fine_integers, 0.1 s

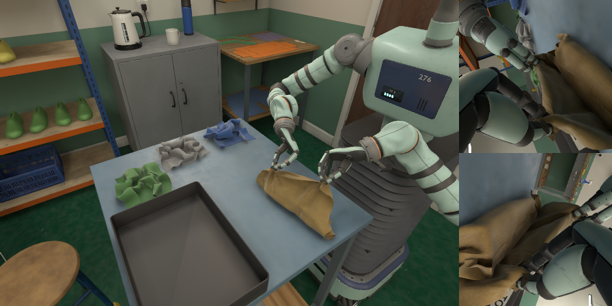R 518 -85 87, 82 17 -54, -21 98 0, 0, tips 13 30 105, 18 41 105, 2 38 105. L 475 45 121, 83 17 -54, -21 98 -1, 0, tips 12 -31 105, 18 -40 105, 3 -37 105. Base. Camera 935 335 576, -41 -68 -60, -85 52 -1
51795,-8486,8656,-2254,21298,1215,0,1293,2980,10500,1813,4108,10519,229,3799,10478,47450,4469,12098,-2267,21291,1156,0,1222,-3108,10456,1770,-3969,10470,292,-3719,10510,0,0,0

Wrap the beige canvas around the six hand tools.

51114,-8611,8144,-2207,20950,1265,0,1548,5251,9598,1585,2643,9853,466,3168,10111,46368,4350,11294,-2219,20943,1204,0,1518,-5216,9581,1576,-2721,9844,438,-3107,10159,-2,0,0
